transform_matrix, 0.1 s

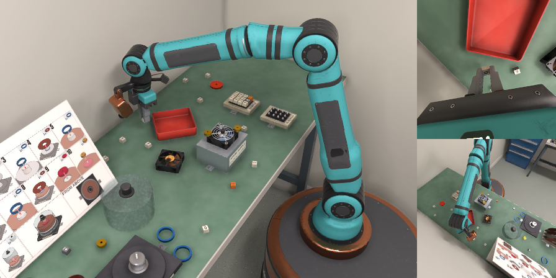R 693 338 862, 0 0 -100, -99 16 0, 16. Base. Camera -305 1113 1817, 51 -57 -65, -75 -67 -1
matrix: -0.160 -0.987 0.003 0.693 -0.987 0.160 0.002 0.338 -0.003 -0.002 -1.000 0.862; gripper: 0.016
base: 0.000 0.000 0.000

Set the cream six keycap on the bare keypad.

matrix: -0.108 -0.994 0.002 0.650 -0.994 0.108 0.002 0.286 -0.002 -0.002 -1.000 0.879; gripper: 0.011
